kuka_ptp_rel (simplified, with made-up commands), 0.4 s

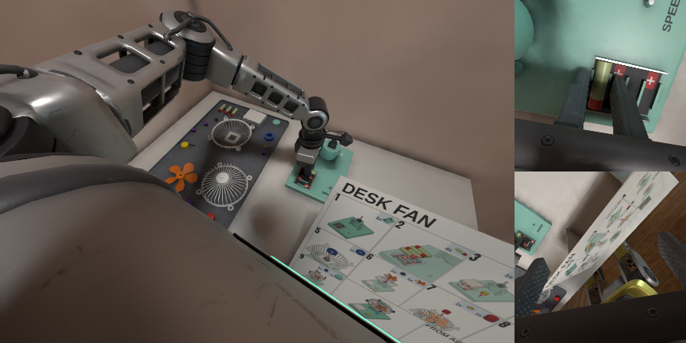R joints 157 56 -121 107 -49 107 -97, 325 -270 456, 0 0 -100, -58 -82 0, 110. L joints 85 24 -115 88 91 -52 -24, 457 57 43, 2 -21 -98, -100 -6 -1, 23. Torso joints 433. Base. Head 32 57. Camera 99 37 513, 46 29 -84, 53 -85 0

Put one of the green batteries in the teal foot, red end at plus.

R: PTP_REL {A1 0.05, A2 0.04, A3 0.01, A4 0.06, A5 0.01, A6 0.02, A7 0.04}
L: PTP_REL {A1 0.69, A2 0.36, A3 0.39, A4 0.71, A5 0.27, A6 -0.68, A7 0.16}
L: GRIP(27.7)
